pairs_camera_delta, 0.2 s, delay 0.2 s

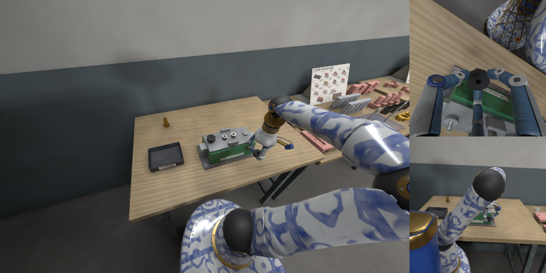R 248 75 632, -1 69 72, -95 21 -22, 36, tips 0 -25 147, 23 13 146, -23 13 146. Base. Head -18 46. Camera 604, 0 -70 -72

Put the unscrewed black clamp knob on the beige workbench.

position x=+7 y=+61 z=+30 rotation rx=-0.3 ry=+0.0 rz=+0.1 grip=-15 thumb thumb_x=+0 thumb_y=+12 thumb_z=-4 index index_x=-14 index_y=-8 index_z=-6 middle middle_x=+14 middle_y=-8 middle_z=-6 | base forward=+0 left=+0 turn_left=+0.0
